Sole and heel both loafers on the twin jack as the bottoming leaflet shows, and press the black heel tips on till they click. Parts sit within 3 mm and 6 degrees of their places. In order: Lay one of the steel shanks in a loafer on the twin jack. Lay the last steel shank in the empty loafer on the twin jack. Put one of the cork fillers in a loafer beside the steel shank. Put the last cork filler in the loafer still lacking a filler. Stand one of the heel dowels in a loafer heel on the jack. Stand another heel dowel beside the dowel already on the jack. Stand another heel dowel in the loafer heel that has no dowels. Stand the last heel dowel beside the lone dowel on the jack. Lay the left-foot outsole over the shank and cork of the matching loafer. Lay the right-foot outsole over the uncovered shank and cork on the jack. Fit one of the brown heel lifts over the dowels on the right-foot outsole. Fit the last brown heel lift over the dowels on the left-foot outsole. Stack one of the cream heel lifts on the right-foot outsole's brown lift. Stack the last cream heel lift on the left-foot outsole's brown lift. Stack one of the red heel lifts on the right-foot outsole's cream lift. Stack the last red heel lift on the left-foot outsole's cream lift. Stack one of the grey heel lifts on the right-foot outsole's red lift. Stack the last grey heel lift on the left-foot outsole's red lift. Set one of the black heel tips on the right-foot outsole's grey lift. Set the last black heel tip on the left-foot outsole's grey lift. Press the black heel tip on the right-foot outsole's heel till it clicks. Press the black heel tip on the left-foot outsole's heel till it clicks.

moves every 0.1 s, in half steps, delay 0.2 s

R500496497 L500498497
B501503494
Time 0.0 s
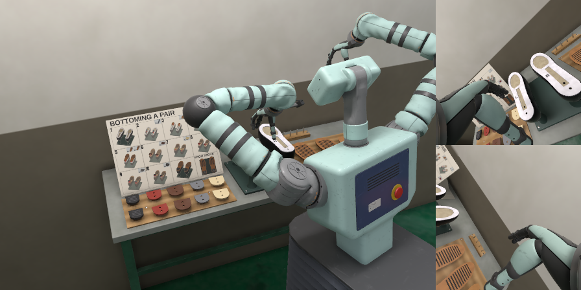C531 R609627614500600500444500583081t513490603i518589604m503590605e680603552 L531659545500600500556500417081t513510603i518411604m503410605e480610486

B505510480
B509518463
L492498496 B513524450
B515527443
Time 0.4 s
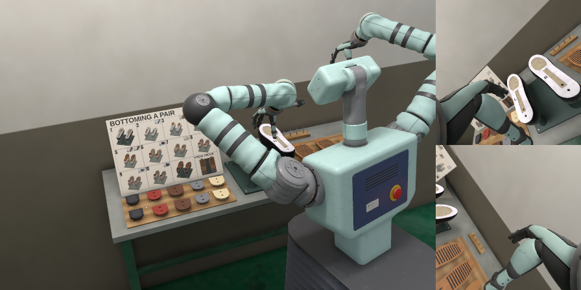C531 R615627613499600499449500586081t513490603i518589604m503590605e680602547 L532659548500600500551500414081t513510603i518411604m503410605e477610493

B515527444
R503498497 B512523453
B508515467
B503507485
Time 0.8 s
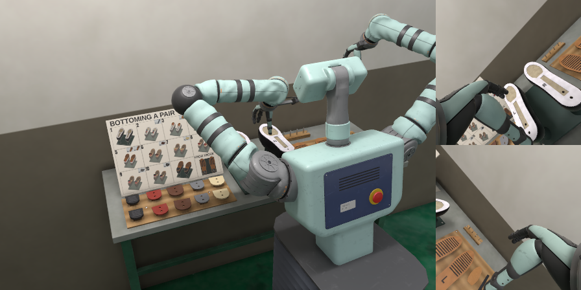C531 R623627608500600499464501593081t513490603i518589604m503590605e679603532 L531659557500600500537500407081t513510603i518411604m503410605e470610511

hold
hold
hold
hold
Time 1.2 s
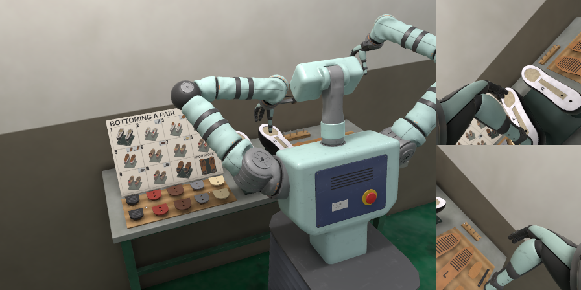C531 R626627606500600500466500594081t513490603i518589604m503590605e679603529 L533659558500600500534500406081t513510603i518411604m503410605e469610514

hold
hold
hold
hold
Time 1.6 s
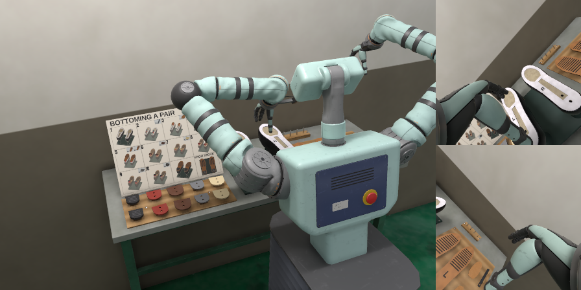C531 R625627607500600499466500594081t513490603i518589604m503590605e678602529 L532659558500600500534500406081t513510603i518411604m503410605e469610514

hold
L501496504503500495500
L506492513507498487500
L509488521514496479500e487514497
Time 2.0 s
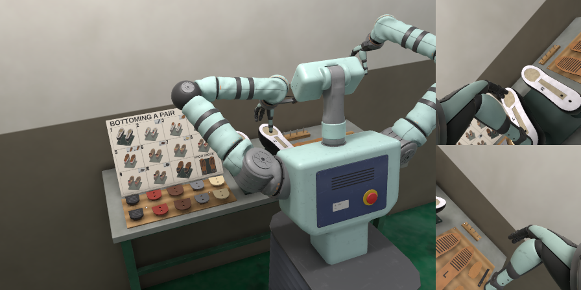C531 R626627607500600499466500594081t513490603i518589604m503590605e678602529 L533659559501600501534500406081t513510603i518411604m503410605e469611514

L514482530520496471500e484514493
L517474540524498463500e480520491
L518462547529500456500e473528489
L517448553537502450500e467534485
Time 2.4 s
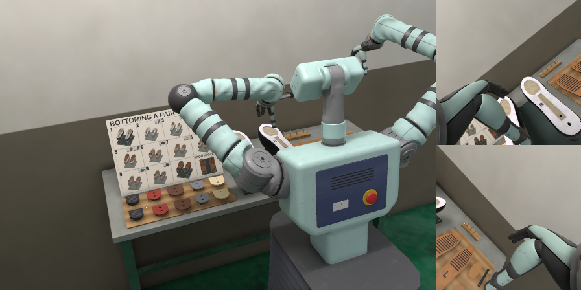C531 R625627607500600500466500594081t513490603i518589604m503590605e678602529 L537655566522597514537505407081t513510603i518411604m503410605e465613513

L513436554543504448500e465532479
L509422549547510447500e464538478
L503410539551518449500e464542475
L494402525555524453500e461542467
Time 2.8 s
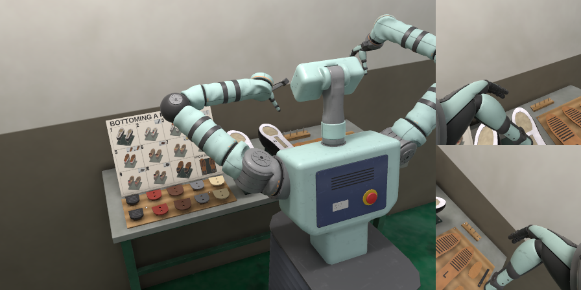C531 R625627607500600500466500594081t513490603i518589604m503590605e678603529 L541641579556574538538518409081t513510603i518411604m503410605e459620509

L487402506557532462500e461542462
L482412484557538472500e466542461
L477426465557540488500e469534455
L474442449556542506500e471524449
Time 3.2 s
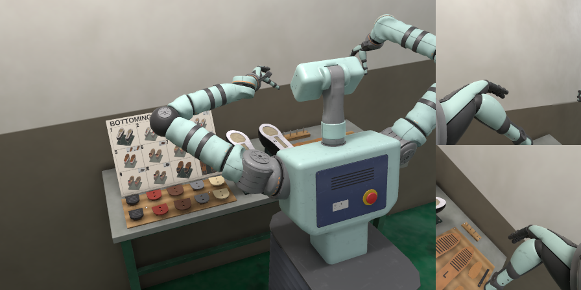C531 R625627607500600499466500594081t513490603i518589604m503590605e678603529 L540620582582537544526545414081t513510603i518411604m503410605e451627501

L472464440550542524500
L465492438543538540500
L457520440534532552500e487508449
L446546449522526562500e487510449
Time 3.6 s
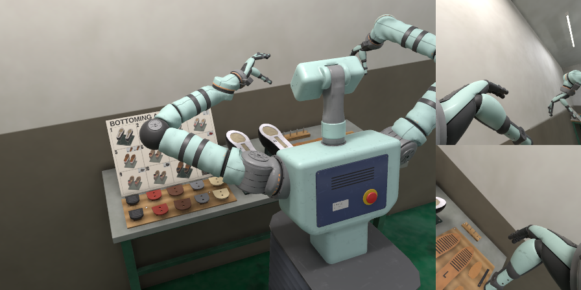C531 R625627607500600500466500594081t513490603i518589604m503590605e679602529 L534613570587537531492574434081t513510603i518411604m503410605e446630488

L430570458507518569500e492504452
L416578465495510571500e494496448
L402578468487500570500e498494453
L395572469480492565500e500496459
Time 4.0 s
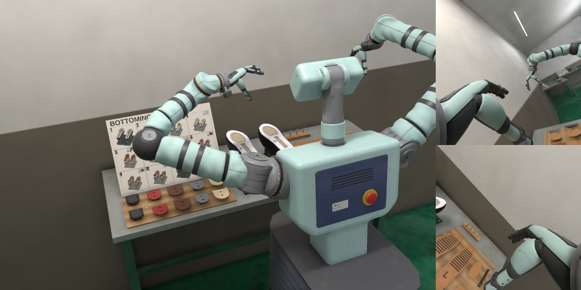C531 R625627607500600499466500594081t513490603i518589604m503590605e678603529 L519628560564573525448565444081t513510603i518411604m503410605e444630476

L390564468475486559500e501496460
L392550469473482553500e503492469
L400538468474480544500e503494475
L414528469476478537500e502496480
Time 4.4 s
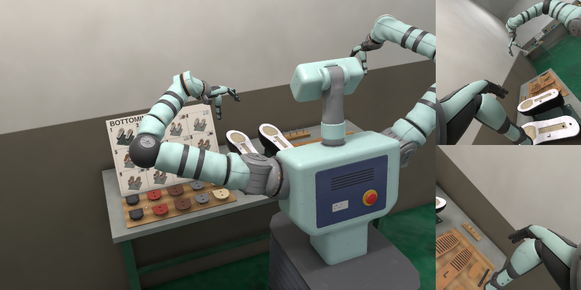C531 R625627607500600500466500594081t513490603i518589604m503590605e678603529 L494643554526596514434528431081t513510603i518411604m503410605e444629467

L431518471481480531500e503496485
L449510475485484523500e502498490
L466504484490490513500
L482500491495496507500
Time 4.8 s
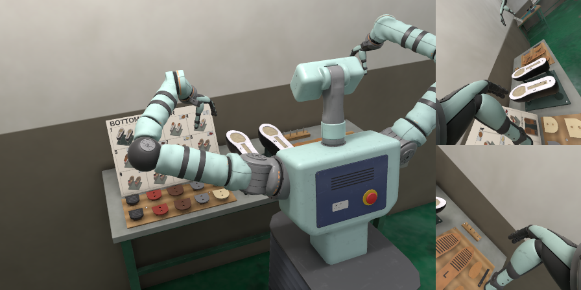C531 R625627606500600500466500594081t513490603i518589604m503590605e678603529 L478648547503600502441504419081t513510603i518411604m503410605e445628462

hold
hold
hold
hold
hold
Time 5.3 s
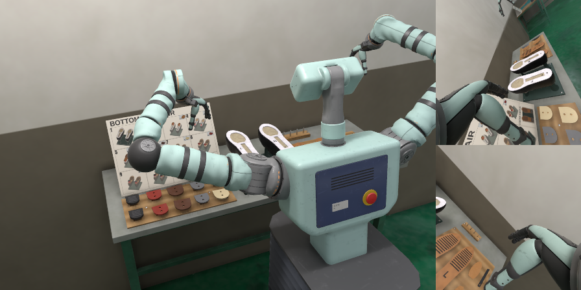C531 R625627607500600500466500594081t513490603i518589604m503590605e678603529 L475649546500600500443500418081t513510603i518411604m503410605e445628461

L502496496
L502494496
hold
hold
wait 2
